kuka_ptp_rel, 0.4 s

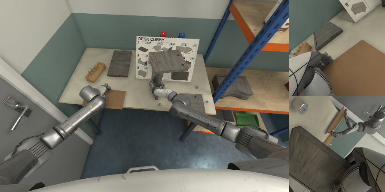R joints 19 34 -52 89 58 16 -111, 677 -129 929, 100 8 -1, -8 100 0, 11, tips 16 34 134, 25 61 135, 7 61 135, -11 61 131. L joints 22 28 -44 79 14 -47 38, 650 212 801, -1 0 -100, -98 18 1, 104, tips 6 35 118, 25 -131 122, 7 -134 120, -11 -130 121. Torso joints 899. Base. Head -5 56. Camera 125 -7 1585, 56 -5 -83, -9 -100 0

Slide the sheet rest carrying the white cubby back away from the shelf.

R: GRIP(0.5)
L: PTP_REL {A1 -0.99, A2 4.78, A3 1.29, A4 0.10, A5 5.01, A6 3.11, A7 -3.44}
